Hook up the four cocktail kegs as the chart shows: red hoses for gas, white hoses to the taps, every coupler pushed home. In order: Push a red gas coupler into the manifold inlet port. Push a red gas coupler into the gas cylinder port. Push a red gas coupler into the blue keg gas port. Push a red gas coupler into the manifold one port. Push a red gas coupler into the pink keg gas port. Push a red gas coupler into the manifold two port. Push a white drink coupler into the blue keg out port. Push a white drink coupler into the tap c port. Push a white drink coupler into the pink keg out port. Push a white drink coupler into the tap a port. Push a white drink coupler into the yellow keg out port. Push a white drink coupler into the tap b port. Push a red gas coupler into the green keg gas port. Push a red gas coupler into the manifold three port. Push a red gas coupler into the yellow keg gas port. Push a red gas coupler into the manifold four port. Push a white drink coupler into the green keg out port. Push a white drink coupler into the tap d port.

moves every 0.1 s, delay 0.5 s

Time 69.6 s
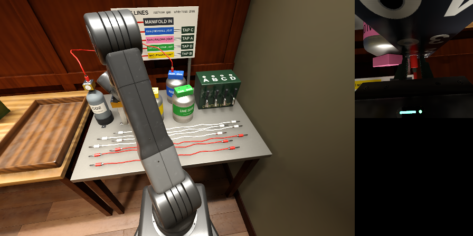C545 R414623441488554583401500486026e461529337 E498545

R530498471490492487500
R533501473490492487495
R535505475490492487500
R537507476490492486500
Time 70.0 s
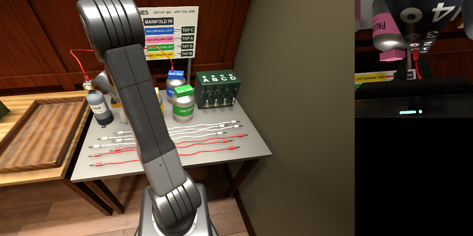C545 R418615427488555582401501485026e467520324 E498545

R538509477490492486500
R539511477490492487500
R540512478490492487500
R541512480490492486500
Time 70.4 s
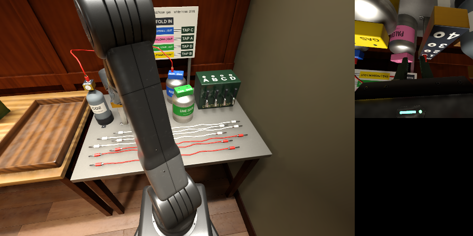C545 R432615415490568572406517471026e474515313 E498545

R541513480489492486500
R541514480489492486500
R541514481490492486500
R541515481490492486500
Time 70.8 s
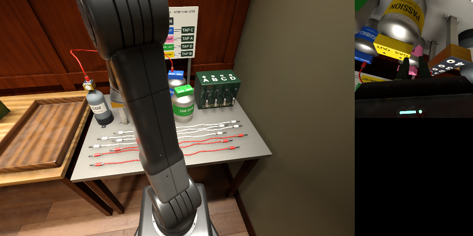C545 R448619405496579561415529456021e479512306 E498545

R541515481490492487500
R541514481490492487500
R541514481490492486500
R541515482490492486500
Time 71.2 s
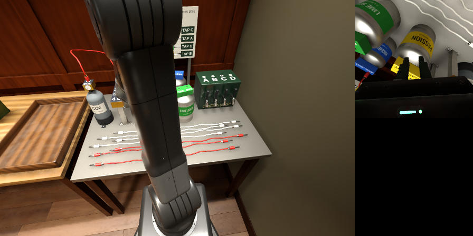C545 R466625396506588548429537441021e482511303 E498545

R541515482490492487500
R541515482490492487500
R540514482491492486500
R540515482491491486500
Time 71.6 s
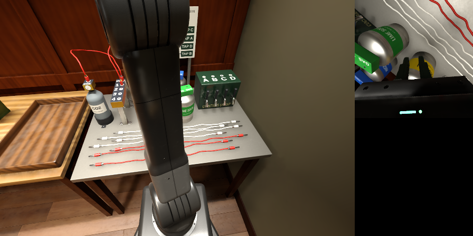C545 R484631388519591536445540427021e484512305 E498545

R540515482490491487500
R540515482490492487500
R539514482491492487500
R539515483491492487500
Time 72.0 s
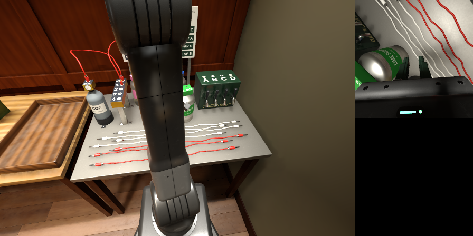C545 R502638380533591525463537415021e486513310 E498545

R539515484491492487500
R538515485491492486500
R537516485491491486500
R536517487490491487500
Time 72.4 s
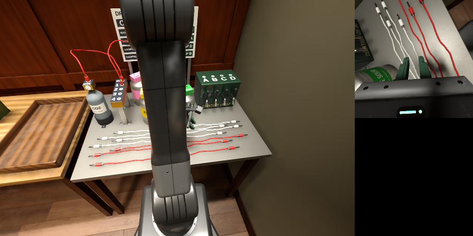C545 R520645372548586517482529406021e489515319 E498545

R534517489490492487500
R532517492492492488500
R530519495495494492500
R527519497497497496500
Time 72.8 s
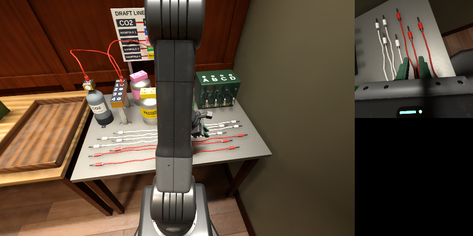C545 R537652365563577513499517401021e499521333 E498545

R517512498
hold
hold
hold
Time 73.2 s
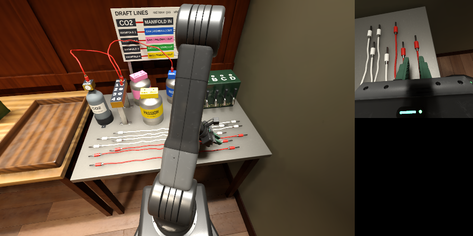C545 R552660361574566511513502401021e515533347 E498545

hold
hold
R499499500
R498499500
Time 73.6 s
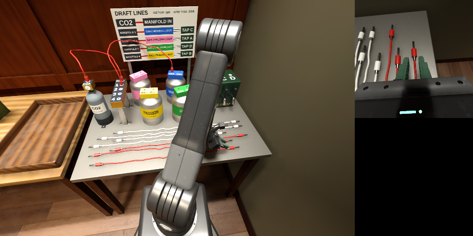C545 R558664360576565511515500401021e521536349 E498545

hold
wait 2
R511508501
R522515502
R522517501
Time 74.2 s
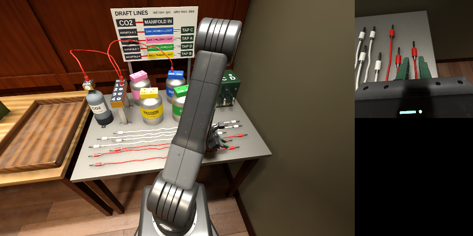C545 R558664360576565511515500401021e520536349 E498545

R515514501
R510512501
R506510500
R502505500
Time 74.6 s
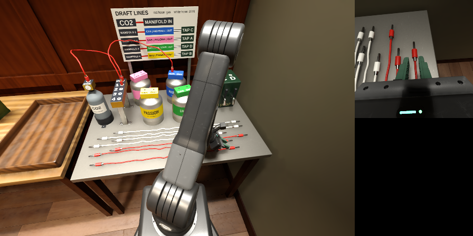C545 R562667361576565511514500401021e526539350 E498545

R500501500
hold
R500500499500500499479
hold
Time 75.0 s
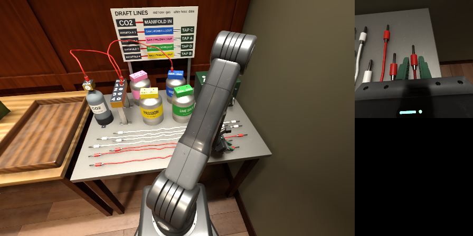C545 R568673361576565511514500401021e534545352 E498545

hold
hold
hold
hold
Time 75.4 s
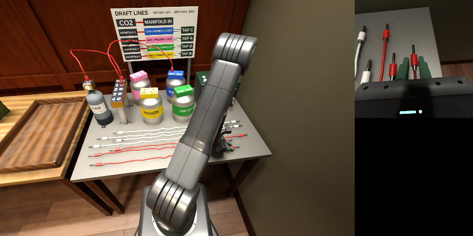C545 R568674362576564511514500401021e534546353 E498545

R499486499
R497470499
R492458498
R488452498
R486450498500500501500
R484450498500501503500
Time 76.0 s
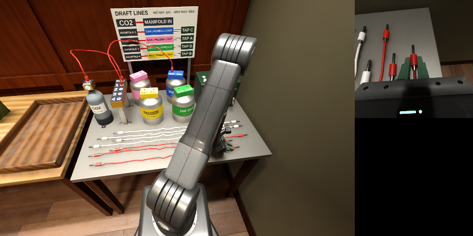C545 R568673361576564511514500401014e533544351 E498545

R482450499501501504500
R480451499500501505500
R479453499500502505500
R477454500500502505500
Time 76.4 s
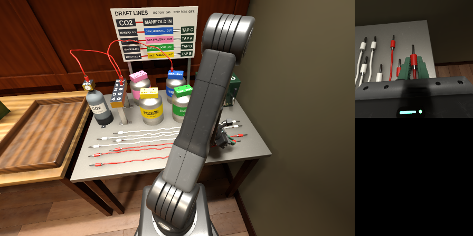C545 R565657361576564511515500401014e522530340 E498545

R475455500500501506500
R474456501500501506500
R472457502499502506500
R469459503499502507500
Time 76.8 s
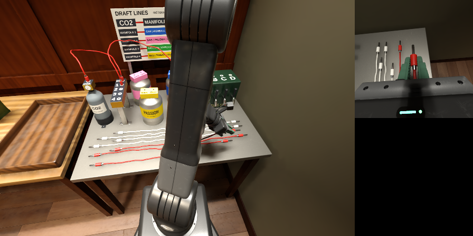C545 R556632361571569511513502401014e499512309 E498545

R466461506500502508500
R464464508500502509500
R461468511499502509500
R459472514500502510500
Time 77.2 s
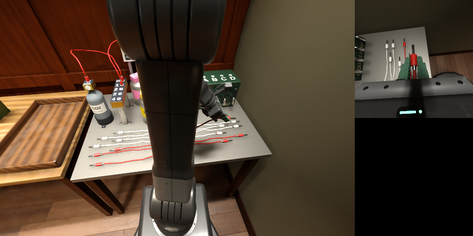C545 R545612362565575510512504401014e493509286 E498545

R456478517500503511500
R454482518500503511500
R453484520500503511500
R452485520500503511500
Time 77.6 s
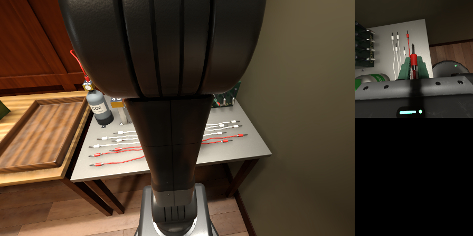C545 R529596364555583509509505401014e494509276 E498545

R453486521500503511500
R453485521500503512500
R453485521500502512500
R453485521500502511500
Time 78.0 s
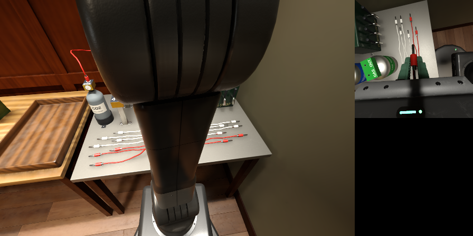C545 R509586371541591508506507400014e494509280 E498545

R452485521500503511500
R452486521500503512500
R452487521500503512500
R452488522500503512500
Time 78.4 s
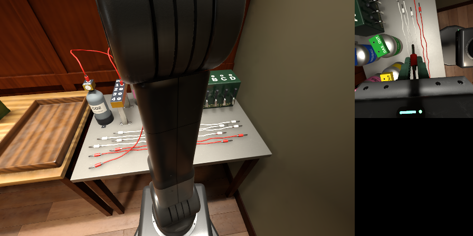C545 R487579380525596508501508400014e491509288 E498545

R453491524500503512500
R454493527500503513500
R457495532501504513500
R461498537501504513500
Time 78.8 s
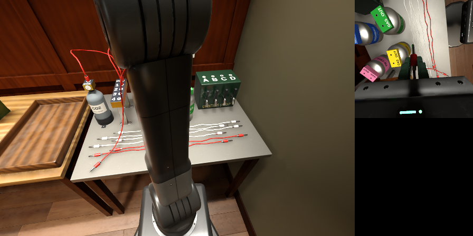C545 R466572389508599507497508400014e486510297 E498545

R466503541500503513500
R473507546500503513500
R480511549501503512500
R485515550501503512500
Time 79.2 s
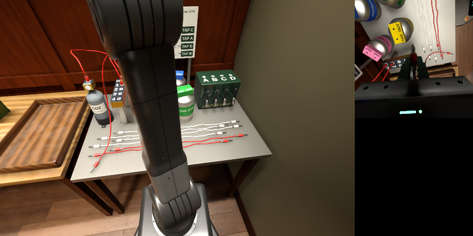C545 R444568400490599507493507400014e479513309 E498545

R490519549500503512500
R495523548500504511500
R500528546501504511500
R504531543501503511500
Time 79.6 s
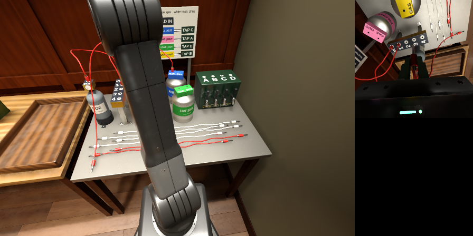C545 R431568415474596508489505401014e474518321 E498545

R508535540500503511500
R509538536500503511500
R510539530501503510500
R509537523501502508500
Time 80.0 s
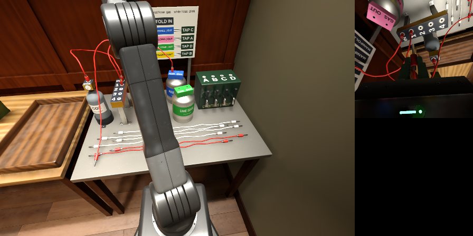C545 R424577438456589510484503401014e470530343 E498545

R507533514500501505500
R504527507500501502500
R503515502
R502504500
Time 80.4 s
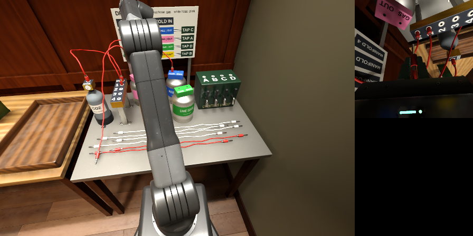C545 R426593455442580512481501402014e473540356 E498545

hold
hold
hold
hold
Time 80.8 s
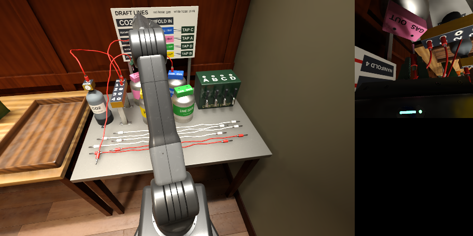C545 R428605461437577513479500402014e474544360 E498545

hold
R501499498
hold
hold
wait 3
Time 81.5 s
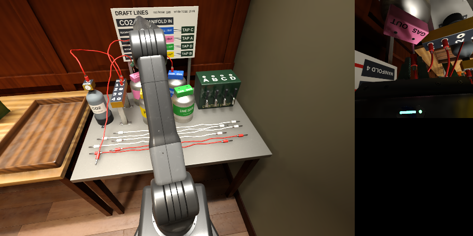C545 R429606461437577514479500402014e474545361 E498545

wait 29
R498505499
R497511499
R498511499
R500507499
R501504499500500501500
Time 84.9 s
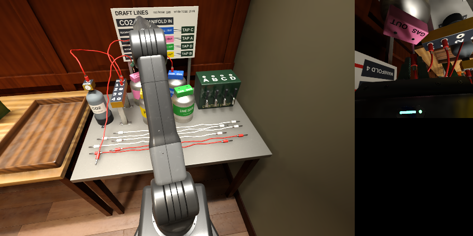C545 R429606461437577514479500402014e474545361 E498545

R501503499500500502500
R502503499501500504500
R503503499502500505500
R503502499501500504500
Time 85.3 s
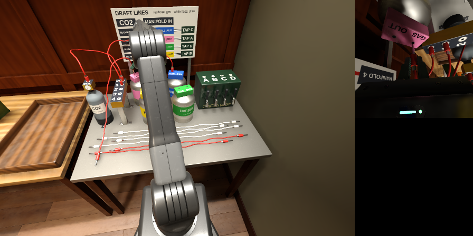C545 R428611461437577514479500402014e474546361 E498545

hold
hold
hold
hold
